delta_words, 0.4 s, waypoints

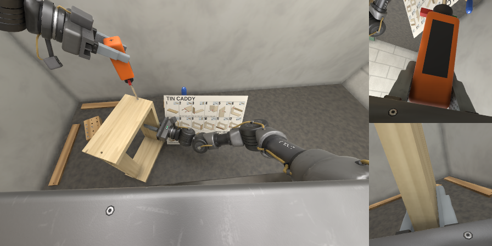R -186 580 356, -95 -6 32, 32 1 95, 18. L -170 213 360, 71 63 30, -39 0 92, 42. Base. Camera 764, 0 85 53, 100 0 0

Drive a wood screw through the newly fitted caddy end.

R down 1 tipnear 2 close 18 L right 1 down 14 away 1 cw 1 close 10 B500500500
